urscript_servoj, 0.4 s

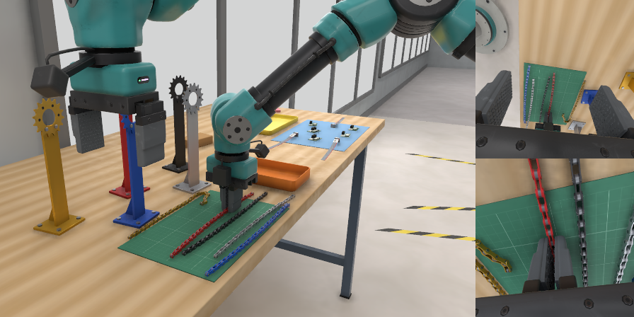R joints -19 56 85 -26 49 -54, 703 -45 14, 0 0 -100, -100 -3 0, 5. L joints -8 32 86 -22 67 -71, 662 280 227, 0 0 -100, 100 3 0, 94. Camera 276 618 377, 50 -81 -32, -85 -53 1
servoj([-0.3344, 0.9798, 1.4796, -0.4463, 0.8510, -0.9399]) # right
rq_move(240) # right
servoj([-0.1364, 0.5519, 1.4985, -0.3772, 1.1729, -1.2409]) # left
rq_move(0) # left

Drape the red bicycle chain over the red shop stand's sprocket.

servoj([-0.3600, 0.9211, 1.4691, -0.4363, 0.9117, -0.9486]) # right
rq_move(254) # right
